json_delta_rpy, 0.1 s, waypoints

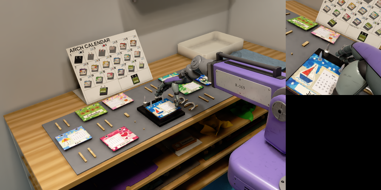R 637 -25 84, 1 38 -93, 100 5 3, 93, tips 15 -16 119, 21 109 116, 4 112 119, -12 111 116, -28 107 95. Base. Camera -208 730 785, 69 -51 -51, -62 -78 -6

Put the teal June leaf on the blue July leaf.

{"arm": {"position": {"x": 15.6, "y": -12.5, "z": 20.0}, "rotation": {"roll": 0.1, "pitch": -0.1, "yaw": 0.8}, "thumb": {"thumb_x": 0.0, "thumb_y": 0.1, "thumb_z": 0.0}, "index": {"index_x": -0.1, "index_y": 0.2, "index_z": 0.0}, "middle": {"middle_x": 0.0, "middle_y": 0.6, "middle_z": 0.2}, "ring": {"ring_x": -0.1, "ring_y": -0.1, "ring_z": 0.0}, "little": {"little_x": 0.0, "little_y": -0.5, "little_z": 0.1}}, "base": {"forward": 0.3, "left": -0.5, "turn_left": 0.0}}
